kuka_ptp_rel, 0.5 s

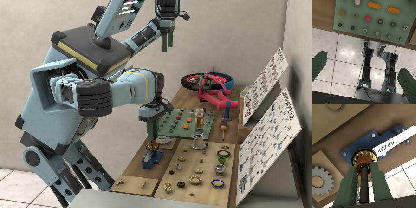R joints 132 51 -99 130 -84 85 -82, 391 -195 90, 0 1 -100, -33 -94 -1, 21. L joints 156 47 -78 113 -50 113 -103, 354 213 354, 0 0 -100, 0 -100 0, 110. Torso joints 365. Base. Camera 715 -1389 627, -24 92 -32, 97 25 -1

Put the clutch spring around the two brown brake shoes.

R: PTP_REL {A1 2.39, A2 -0.03, A3 2.50, A4 -0.65, A5 3.95, A6 2.47, A7 -0.50}
R: GRIP(24.1)
L: PTP_REL {A1 0.02, A2 0.06, A3 0.02, A4 0.06, A5 0.03, A6 0.00, A7 0.01}
